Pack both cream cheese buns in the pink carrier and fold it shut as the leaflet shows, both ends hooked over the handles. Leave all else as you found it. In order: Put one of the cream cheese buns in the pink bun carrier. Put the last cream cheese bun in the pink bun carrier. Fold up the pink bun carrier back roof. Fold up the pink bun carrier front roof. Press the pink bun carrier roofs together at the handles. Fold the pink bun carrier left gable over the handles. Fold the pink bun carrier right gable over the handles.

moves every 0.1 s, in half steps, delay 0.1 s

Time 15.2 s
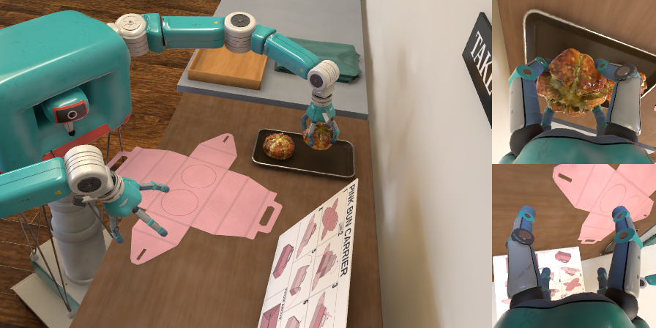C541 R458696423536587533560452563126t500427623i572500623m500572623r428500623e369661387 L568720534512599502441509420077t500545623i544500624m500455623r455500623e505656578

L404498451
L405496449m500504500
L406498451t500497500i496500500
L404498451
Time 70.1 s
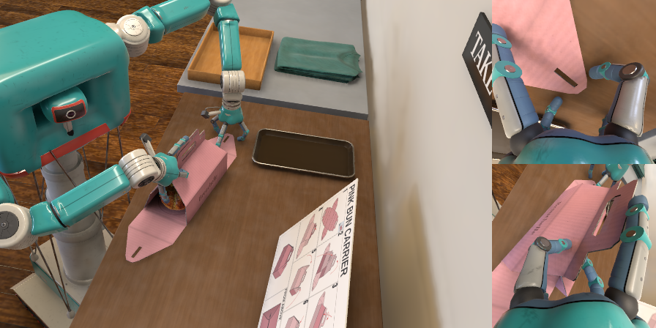C541 R469716482530563571592499462012t500486621i588500615m500512620r413500616e391701413 L503747561500600500409500540059t500536614i597500608m500464615r408500612e487650617

Lm500500503r498500498
L500518500t500500504r498500498
L502516499t500500505m500501504r498500498
L502514499r498500498
L500512500
Lm500500502
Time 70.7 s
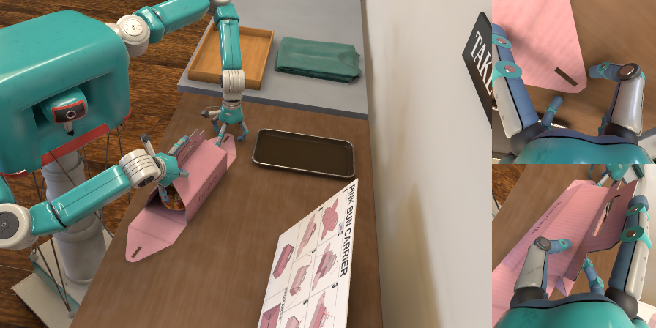C541 R469716482530563571592499462012t500486621i588500615m500512620r413500616e391701413 L503746561500600500409500540058t500536616i597500608m500465616r409500613e487650617

L500514500
hold
Lt500501502
Lt500500501m500500499r494500495
Lt500496496m500504496
Lt500496495m500504495
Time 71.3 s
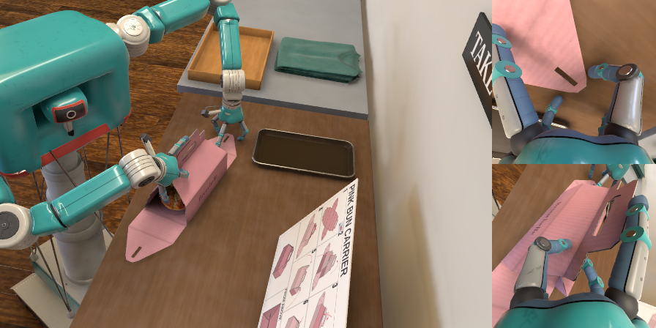C541 R469716482530563571592499462012t500486621i588500615m500512620r413500616e391701413 L503746562499600500409499540056t500534616i597500608m500465616r407500611e487650617

Lm500505496
Lt500498498m500505498
Lm500505499
Lt500499500
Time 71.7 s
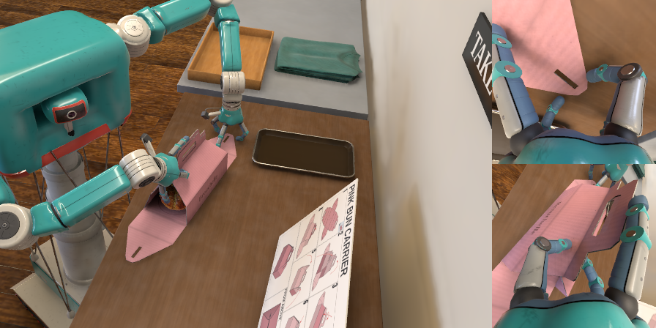C541 R469716482530563571592499462012t500486621i588500615m500512620r413500616e391701413 L503748561500600500409500540047t500531611i597500608m500470611r404500609e487650617

Lt500498500m500505500
Lt500497500m500505500
Lt500501501m500505500
Lm500505500
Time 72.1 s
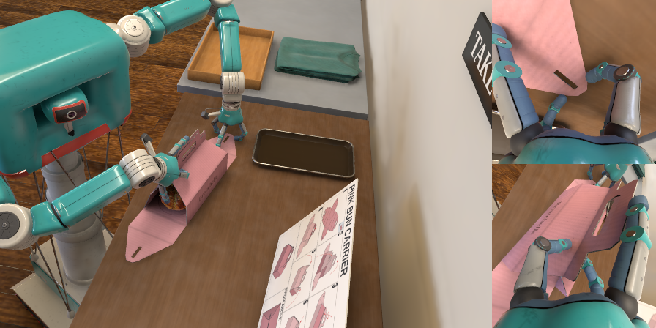C541 R469716482530563571592499462012t500486621i588500615m500512620r413500616e391701413 L503748561500600500409500540041t500530611i597500608m500476611r404500609e487650617

Lt500499500i499500501m500502499
Lt500496499i497500503m500505497r501500501
Lt500493498i495500504m500508495r504500504
Li495500504m500509495r507500506
L500494500t500493498i495500504m500510495
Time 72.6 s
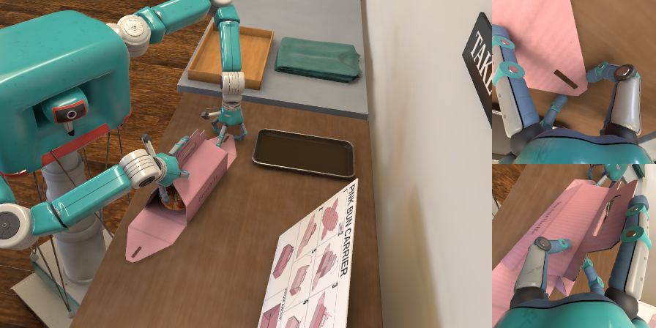C541 R469716482530563571592499462012t500486621i588500615m500512620r413500616e391701413 L503748561500600500408500540040t500530611i594500610m500476611r406500611e487650617

L498488501i495500504r506500505
L498480501498500501500i495500504r507500505
L498474499496500501500i495500504
L497464497492500502500i494500504
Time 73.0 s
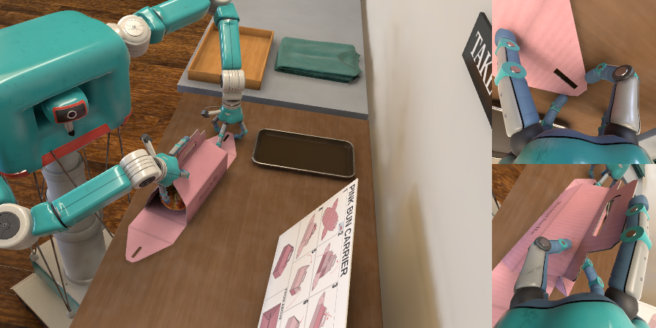C541 R469716482530563571592499462012t500486621i588500615m500512620r413500616e391701413 L503746561500600499408500540039t500529611i590500614m500477611r412500615e486649618

L494454493489500505500i494500504r503500502
L492446488485500507500t500493497i495500503m500511495r504500502
L491442484483500507500i495500503
L487442479485502507500m500512495
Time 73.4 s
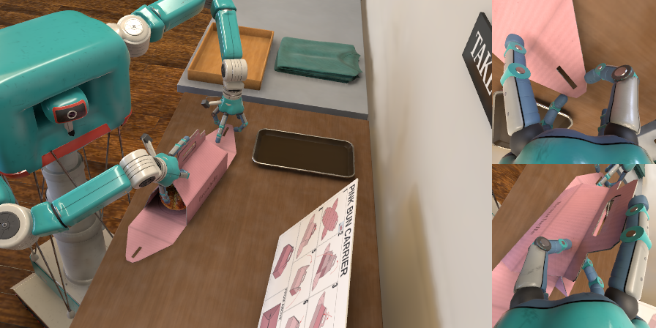C541 R469716482530564571592499462012t500486621i588500615m500512620r413500616e391701413 L502735559496599490408500540037t500528611i583500618m500477611r418500619e480643623

L486444475487502506500t500495498i497500502m500511495r503500502
L487446470487500506500i498500501m500509496r504500502
L484448469487500506500
L489462478t500498500m500506497r501500500
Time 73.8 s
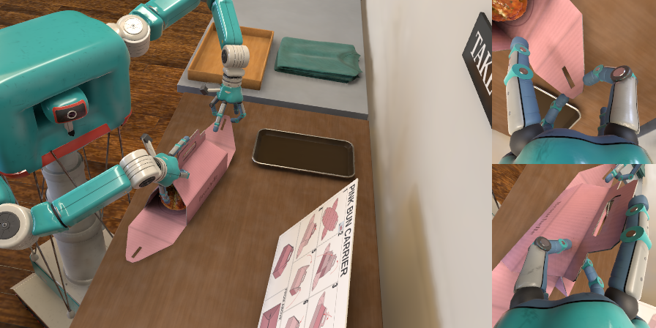C541 R469716482530564571592499462012t500486621i588500615m500512620r413500616e391701413 L500725554492598481408500540032t500525609i580500620m500480610r420500620e477641624

L493484492497500503500i501500499m500504500r499500499
Lt500498500i503500498m500503500r496500498
L501500502500500500500r496500498
Lt500497500i501500499m500505499r498500499
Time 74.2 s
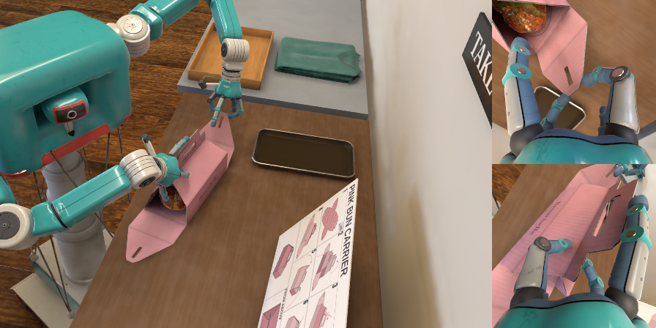C541 R469716482530564571592499462012t500486621i588500615m500512620r413500616e391701413 L498720551490597477408500540025t500523609i580500620m500484609r421500620e476640625

L500500500t500496499i499500501m500506498r501500500
Lt500497500i497500501m500504499r503500501
L501500502t500498500
L505510509502500499500t500502501i502500499m500497501r497500498
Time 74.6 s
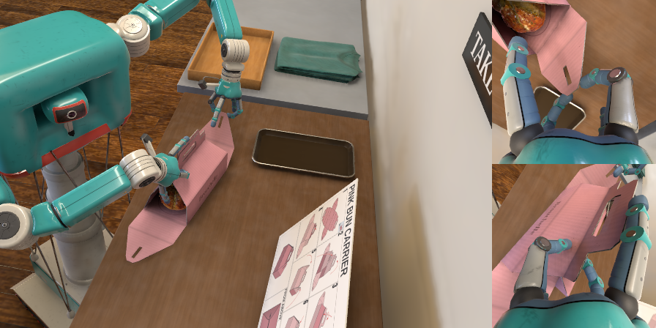C541 R469716482530564571592499462012t500486621i588500615m500512620r413500616e391701413 L498720551490597478408500540017t500519609i579500620m500489608r421500620e476640624

L507520517506500498500t500508502i512500493m500487503r490500494
L508526519505500496500t500511502i512500492m500482503r485500490
L510528520505500496500i511500492m500483502r486500491
L509530522506500498500t500505501i509500493m500490501
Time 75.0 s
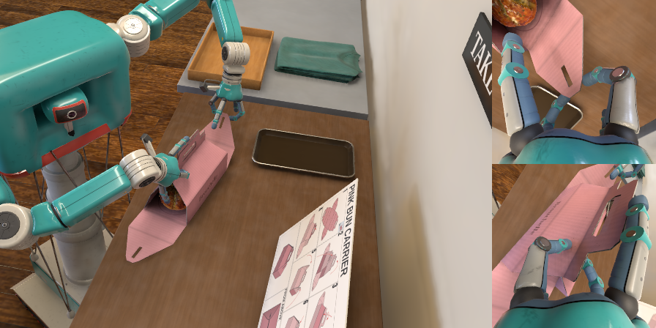C541 R469716482530564571592499462012t500486621i588500615m500512620r413500616e391701413 L500725555492598481408500540037t500527611i589500614m500477611r411500614e477641624

L509532522506500498500t500502500i506500496r495500496
L511534522507500496500
L510536520507500496500
L508538519508500498500i501500499
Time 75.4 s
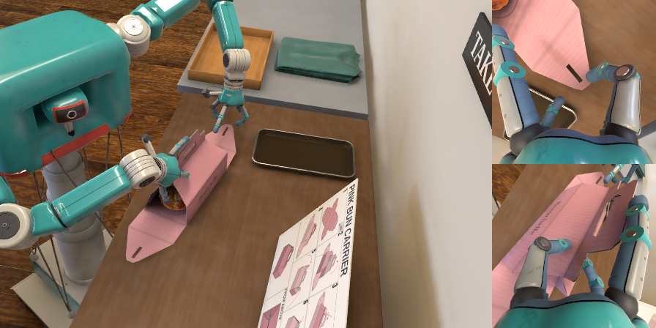C541 R469716482530564571592499462012t500486621i588500615m500512620r413500616e391701413 L502731559493599485408500540047t500531611i596500609m500470611r404500609e478642624

L507538517508498498500r498500498
L506538513509498495500
L502538508509500495500
L499528498
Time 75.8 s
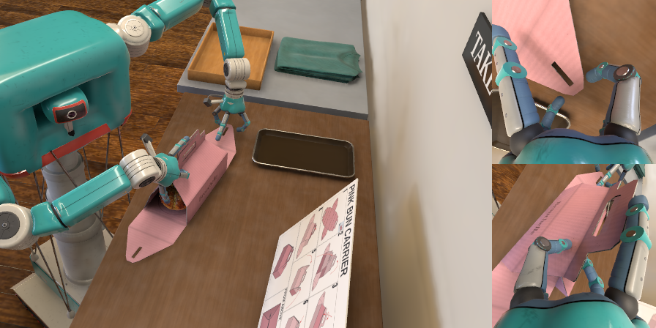C541 R469716482530564571592499462012t500486621i588500615m500512620r413500616e391701413 L503741563496600492408500540047t500530611i595500610m500470611r405500610e483646621

L495516489504500499500
L489504478500500500500
L487494470494500502500
L486486467490500503500
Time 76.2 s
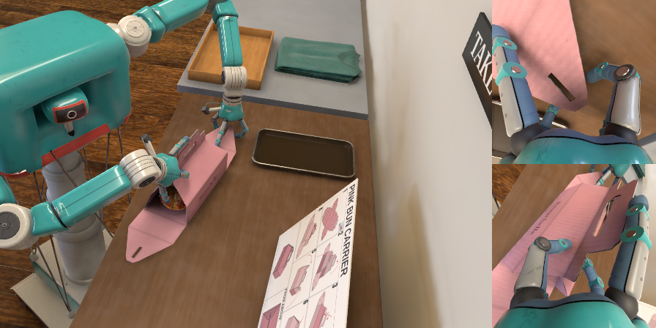C541 R469716482530564571592499462012t500486621i588500615m500512620r413500616e391701413 L502745560497600494408500540047t500530611i595500610m500470611r405500610e485648620

L486480469485496507500
L488472474481492512500
L491464484477486513500
L494460487474482516500
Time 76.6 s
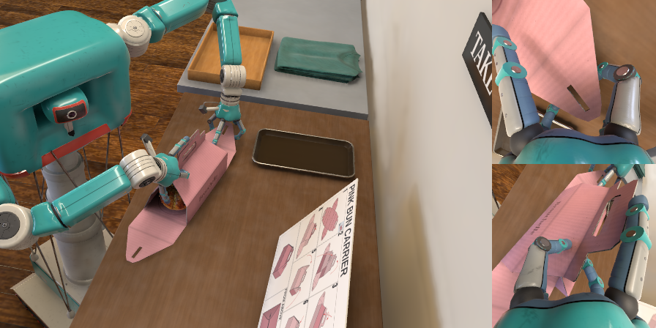C541 R469716482530564571592499462012t500486621i588500615m500512620r413500616e391701413 L499740553491598481407498536047t500530611i595500610m500470611r405500610e483646621

L494462487474482518500
L493464483476482518500
L492464481477480520500
L492464479482476522500
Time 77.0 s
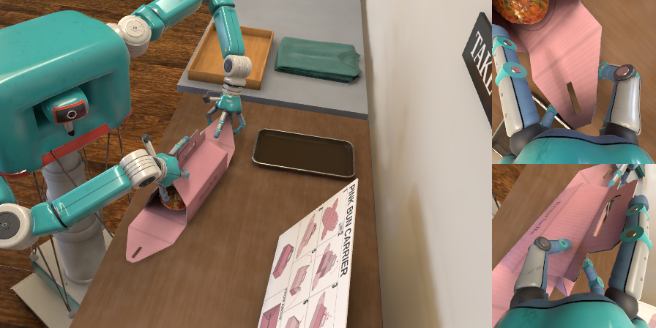C541 R469716482530564571592499462012t500486621i588500615m500512620r413500616e391701413 L497732549483591461403492523047t500531611i595500610m500470611r405500610e478643624

L489464478484474524500
L488466474486474523500
L488470472488476524500
L487472470489476526500
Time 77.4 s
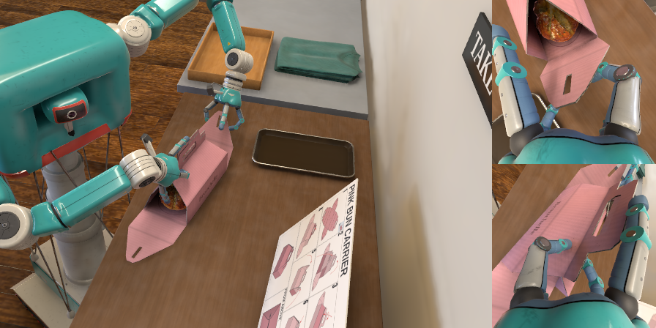C541 R469716482530564571592499462012t500486621i588500615m500512620r413500616e391701413 L495725544477582448403477506047t500531611i595500610m500470611r405500610e477641625

L486474469489476526500
L484478467491476526500
L483480463491476526500
L480482456488482524500
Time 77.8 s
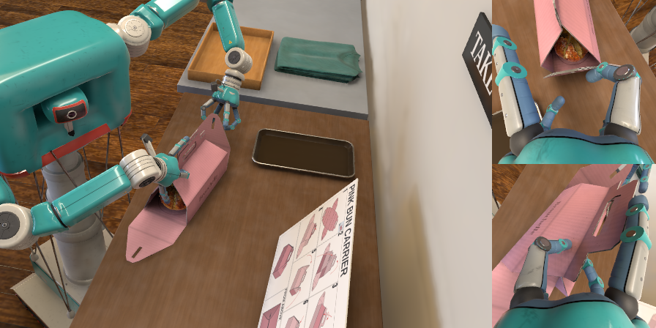C541 R469716482530564571592499462012t500486621i588500615m500512620r413500616e391701413 L492720536472573438410458491047t500531611i595500610m500470611r405500610e478642624

L479484450485488521500
L479490450484492515500
L482494460484496511500
L489496476490500507500
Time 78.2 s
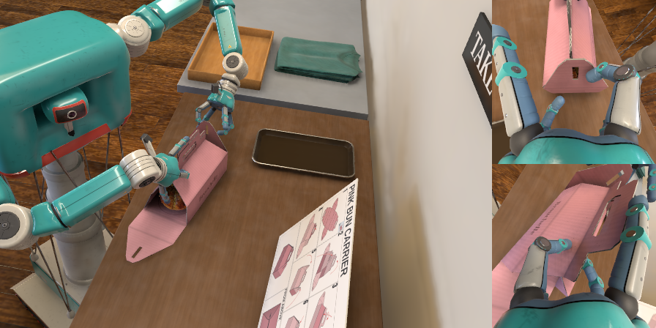C541 R469716482530564571592499462012t500486621i588500615m500512620r413500616e391701413 L487717526469562428418445488047t500530611i595500610m500470611r405500610e482645621

L495498491
hold
Lt500501501
hold
hold
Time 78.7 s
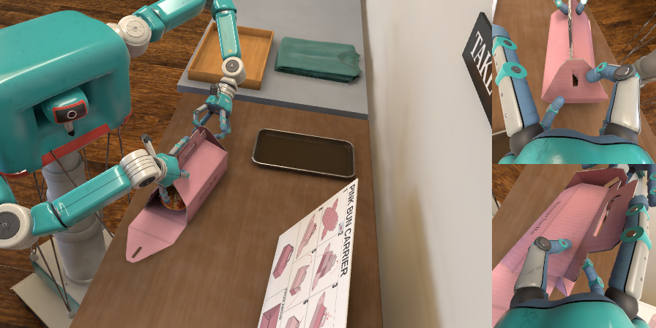C541 R469716482530564571592499462012t500486621i588500615m500512620r413500616e391701413 L486717524467559426419442490047t500530611i595500610m500470611r405500610e483646621

R494510502 Lt500501501
R492510502
R490510503 Lt500501501
R489510503
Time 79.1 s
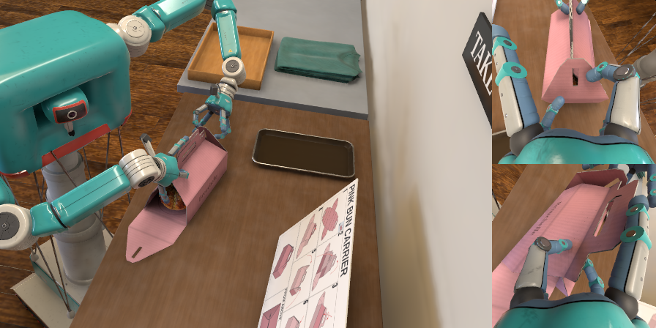C541 R469716483530563571592499462012t500487621i588500615m500513620r413500616e390701412 L486717524467559426419442490048t500531612i595500610m500470611r405500610e483646621

Lt500500501
hold
hold
R492510502 Lt500500501
R489510505
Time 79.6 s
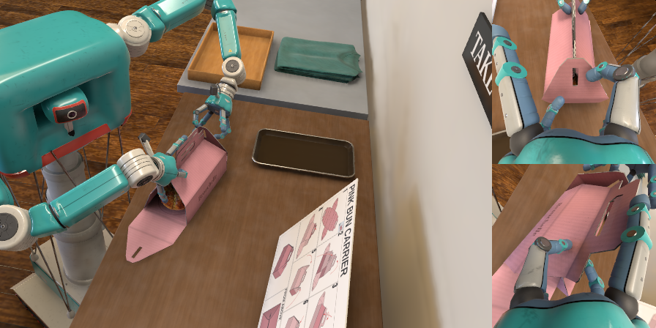C541 R468716483530563571592499461013t500487621i589500614m500513620r413500616e390701412 L486717524467559426419442490048t500531613i595500610m500470611r405500610e483646621

R489512505
hold
hold
R496508501
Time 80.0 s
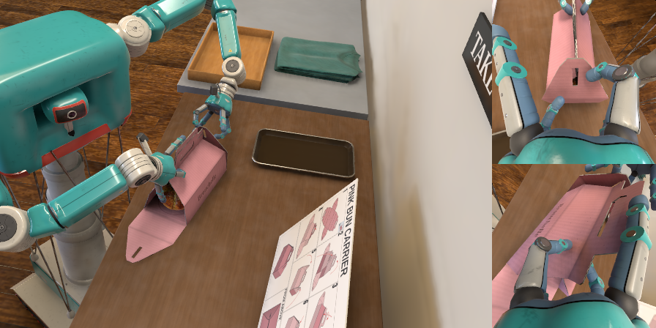C541 R467716483530564571592499461013t500487620i588500615m500514621r413500616e389702412 L486717524467559426419442490047t500531613i595500610m500470611r405500610e483646621

hold
hold
R500508500
R502508499
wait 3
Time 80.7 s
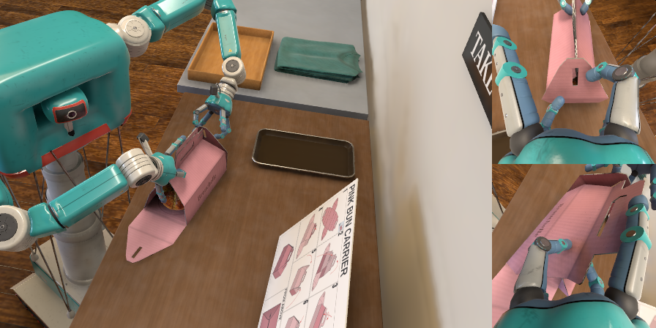C541 R467716483530564571592499462013t500487621i588500615m500513620r413500616e389702412 L486717524467559426419442490047t500530613i595500610m500470611r405500610e483646621

R504508499
R507508496
hold
hold
R502506499
